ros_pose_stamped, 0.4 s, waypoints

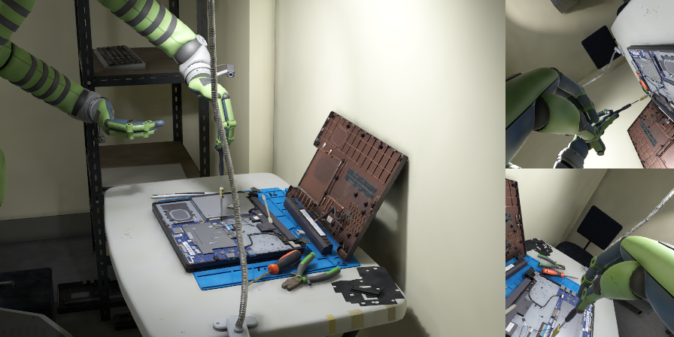R 650 -336 193, 2 -35 -93, 9 -93 35, 1, tips 17 33 147, 24 48 142, 6 50 141. L 532 -168 200, 90 -43 0, 43 90 1, 26, tips 15 -20 147, 23 -62 144, 7 -62 144. Camera 354 -1687 597, 25 92 -31, 97 -26 0
right_pose: {position: {x: 0.6503, y: -0.3357, z: 0.1930}, orientation: {x: 0.983, y: 0.046, z: 0.001, w: 0.180}}
right_gripper: {position: 0.0008}
right_thumb: {thumb_x: 0.0174, thumb_y: 0.0332, thumb_z: 0.1465}
right_index: {index_x: 0.0241, index_y: 0.0480, index_z: 0.1416}
right_middle: {middle_x: 0.0057, middle_y: 0.0499, middle_z: 0.1409}
left_pose: {position: {x: 0.5318, y: -0.1679, z: 0.2004}, orientation: {x: 0.159, y: 0.689, z: -0.154, w: 0.690}}
left_gripper: {position: 0.0265}
left_thumb: {thumb_x: 0.0150, thumb_y: -0.0204, thumb_z: 0.1466}
left_index: {index_x: 0.0227, index_y: -0.0617, index_z: 0.1439}
left_middle: {middle_x: 0.0067, middle_y: -0.0621, middle_z: 0.1438}

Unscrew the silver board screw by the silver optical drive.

right_pose: {position: {x: 0.6476, y: -0.3354, z: 0.1869}, orientation: {x: 0.958, y: 0.225, z: 0.033, w: 0.176}}
right_gripper: {position: 0.0000}
right_thumb: {thumb_x: 0.0174, thumb_y: 0.0472, thumb_z: 0.1453}
right_index: {index_x: 0.0201, index_y: 0.0370, index_z: 0.1364}
right_middle: {middle_x: 0.0057, middle_y: 0.0432, middle_z: 0.1380}
left_pose: {position: {x: 0.5324, y: -0.1685, z: 0.2003}, orientation: {x: 0.159, y: 0.690, z: -0.154, w: 0.690}}
left_gripper: {position: 0.0267}
left_thumb: {thumb_x: 0.0152, thumb_y: -0.0197, thumb_z: 0.1463}
left_index: {index_x: 0.0237, index_y: -0.0618, index_z: 0.1440}
left_middle: {middle_x: 0.0066, middle_y: -0.0616, middle_z: 0.1438}
